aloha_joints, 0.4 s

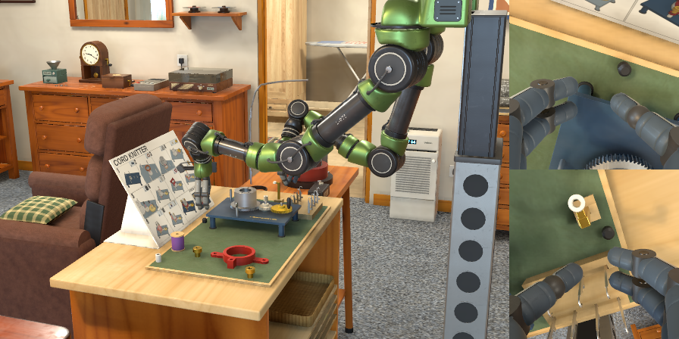R joints 10 8 110 41 -109 112, 504 -229 102, -1 -3 -100, -26 -97 3, 21, tips 0 -18 144, 12 20 146, -12 20 145. L joints -11 41 58 35 -83 113, 701 45 90, -2 4 -100, 21 -98 -4, 27, tips 0 23 145, 12 -22 147, -12 -21 146. Torso joints 664. Base. Camera -161 1936 795, 33 -90 -28, -94 -34 -1
[-0.187, 0.710, 1.004, 0.606, -1.454, 1.977, 0.22, 0.000, 0.023, 0.145, 0.012, -0.022, 0.147, -0.012, -0.021, 0.146, 0.170, 0.147, 1.917, 0.712, -1.902, 1.958, 0.17, 0.000, -0.018, 0.144, 0.012, 0.020, 0.146, -0.012, 0.020, 0.145, 0.664, 0.000, 0.000, 0.000]

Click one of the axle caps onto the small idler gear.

[-0.233, 0.819, 0.749, 0.612, -1.318, 1.905, 0.22, 0.000, 0.023, 0.145, 0.012, -0.022, 0.146, -0.012, -0.022, 0.146, 0.213, 0.135, 1.835, 0.685, -1.857, 1.854, 0.22, 0.000, -0.023, 0.145, 0.012, 0.021, 0.147, -0.012, 0.022, 0.146, 0.664, 0.000, 0.000, 0.000]
